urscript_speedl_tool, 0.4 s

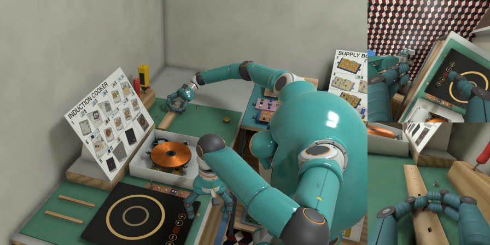R -61 940 1540, -66 42 -62, -75 -31 59, 0, tips 0 -10 130, 12 4 129, -12 6 130. L 74 778 708, 1 100 0, -99 1 -12, 78, tips 0 48 146, 12 -47 147, -12 -47 147. Base. Camera 976, 0 55 83, 100 -1 0

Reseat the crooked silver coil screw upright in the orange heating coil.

speedl(in_tool([-0.006, -0.002, 0.001, 0.00, 0.00, 0.00]), a=5) # right
rq_move(254) # right
set_thumb([0.000, 0.000, 0.000]) # right
set_index([0.000, 0.000, 0.000]) # right
set_middle([0.000, 0.000, 0.000]) # right
speedl(in_tool([0.000, 0.000, 0.000, 0.00, 0.00, 0.00]), a=5) # left
rq_move(97) # left
set_thumb([0.000, 0.000, 0.000]) # left
set_index([0.000, 0.000, 0.000]) # left
set_middle([0.000, 0.000, 0.000]) # left
set_base([0.000, 0.000, 0.000])
